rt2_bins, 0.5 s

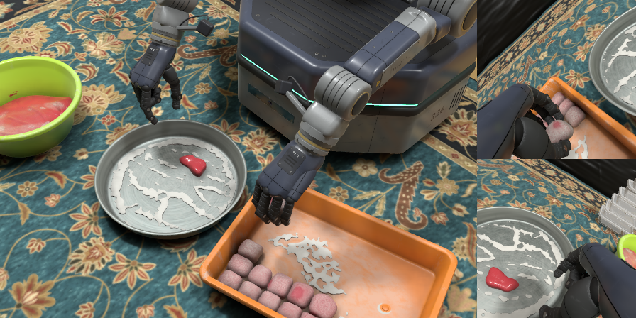R 435 -125 110, -2 22 -97, 100 7 0, 29, tips 15 16 125, 15 76 125, 6 44 74, -10 40 66, -21 39 60. L 438 206 116, 1 0 -100, -100 2 -1, 26, tips 15 -26 124, 21 -66 125, 4 -66 125, -12 -60 122, -28 -62 109. Camera 885 601 897, -45 -50 -74, -74 67 0

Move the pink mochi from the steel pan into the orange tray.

0 129 180 109 151 130 149 174 128 127 128 128 130 128 128 128 128 128 129 128 128 128 128 111 159 68 128 128 144 194 128 128 128 128 128 128 128 128 128 128 128 128 128 128 128
